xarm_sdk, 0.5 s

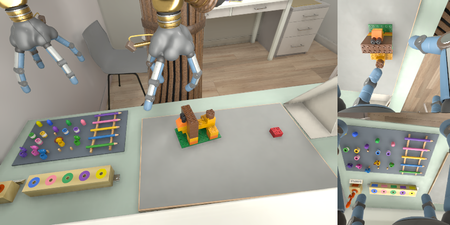R 585 -39 269, 0 0 -100, 0 100 0, 195, tips 0 -110 179, 109 0 179, 0 109 179, -109 0 179. L 415 359 246, 0 0 -100, 7 -100 0, 80, tips 0 50 178, 146 0 157, 0 -50 179, -146 0 157. Base. Camera 807 642 595, -55 -45 -71, -56 82 -9
right.set_servo_cartesian([585.4, -39.5, 269.3, -180.0, -0.1, 180.0])
right.set_gripper_position(850)
right.move_thumb(0.0, -109.6, 178.9)
right.move_index(109.4, 0.0, 179.0)
right.move_middle(0.0, 109.4, 179.0)
right.move_ring(-109.4, 0.0, 179.0)
left.set_servo_cartesian([414.9, 359.2, 246.4, 179.9, -0.1, 4.2])
left.set_gripper_position(348)
left.move_thumb(0.0, 49.7, 178.4)
left.move_index(146.0, 0.0, 157.4)
left.move_middle(-0.4, -49.9, 179.0)
left.move_ring(-145.7, 0.0, 157.1)
base.move(0.0, 0.0, 0.0)

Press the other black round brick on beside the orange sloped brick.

finish()
